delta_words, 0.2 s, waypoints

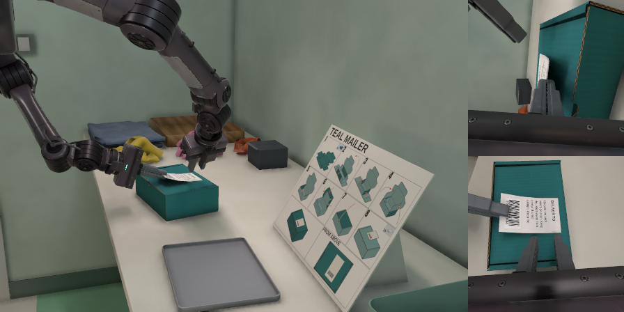R -96 402 1318, -25 78 58, 87 -9 49, 22. L -196 437 1344, 88 34 33, -30 94 -17, 0. Base. Camera 535, 0 27 96, 100 -1 0

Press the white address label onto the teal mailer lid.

R down 1 away 1 tipnear 1 tipleft 1 L away 1 tipaway 0 open 3 B500500500
